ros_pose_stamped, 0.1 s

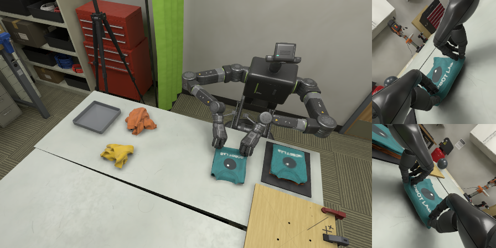R 610 -188 47, 26 1 -97, 84 50 23, 0, tips 16 37 126, 20 51 126, 8 52 127, -12 47 121, -28 49 109. L 605 -54 46, 26 1 -97, -87 43 -23, 3, tips 15 -36 125, 20 -55 126, 5 -54 127, -13 -47 122, -28 -49 109. Base. Camera 1385 -140 1026, -65 -21 -73, -34 94 2
right_pose: {position: {x: 0.6103, y: -0.1884, z: 0.0466}, orientation: {x: 0.495, y: 0.859, z: 0.070, w: 0.110}}
right_gripper: {position: 0.0000}
right_thumb: {thumb_x: 0.0163, thumb_y: 0.0369, thumb_z: 0.1259}
right_index: {index_x: 0.0202, index_y: 0.0515, index_z: 0.1259}
right_middle: {middle_x: 0.0084, middle_y: 0.0516, middle_z: 0.1270}
right_ring: {ring_x: -0.0122, ring_y: 0.0475, ring_z: 0.1212}
right_little: {little_x: -0.0276, little_y: 0.0489, little_z: 0.1092}
left_pose: {position: {x: 0.6051, y: -0.0542, z: 0.0456}, orientation: {x: -0.528, y: 0.839, z: -0.065, w: 0.113}}
left_gripper: {position: 0.0031}
left_thumb: {thumb_x: 0.0153, thumb_y: -0.0363, thumb_z: 0.1251}
left_index: {index_x: 0.0205, index_y: -0.0545, index_z: 0.1261}
left_middle: {middle_x: 0.0053, middle_y: -0.0542, middle_z: 0.1268}
left_ring: {ring_x: -0.0129, ring_y: -0.0473, ring_z: 0.1220}
left_little: {little_x: -0.0276, little_y: -0.0489, little_z: 0.1093}
base: {forward: 0.0000, left: 0.0000, turn_left: 0.000}

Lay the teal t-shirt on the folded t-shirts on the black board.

right_pose: {position: {x: 0.6152, y: -0.1887, z: 0.0663}, orientation: {x: 0.496, y: 0.859, z: 0.070, w: 0.110}}
right_gripper: {position: 0.0005}
right_thumb: {thumb_x: 0.0194, thumb_y: 0.0738, thumb_z: 0.1079}
right_index: {index_x: 0.0193, index_y: 0.0313, index_z: 0.1169}
right_middle: {middle_x: 0.0052, middle_y: 0.0388, middle_z: 0.1201}
right_ring: {ring_x: -0.0122, ring_y: 0.0477, ring_z: 0.1216}
right_little: {little_x: -0.0275, little_y: 0.0487, little_z: 0.1091}
left_pose: {position: {x: 0.6100, y: -0.0545, z: 0.0654}, orientation: {x: -0.528, y: 0.839, z: -0.064, w: 0.114}}
left_gripper: {position: 0.0000}
left_thumb: {thumb_x: 0.0193, thumb_y: -0.0708, thumb_z: 0.1083}
left_index: {index_x: 0.0197, index_y: -0.0355, index_z: 0.1176}
left_middle: {middle_x: 0.0048, middle_y: -0.0425, middle_z: 0.1212}
left_ring: {ring_x: -0.0128, ring_y: -0.0472, ring_z: 0.1219}
left_little: {little_x: -0.0273, little_y: -0.0490, little_z: 0.1093}
base: {forward: -0.0001, left: 0.0001, turn_left: 0.000}
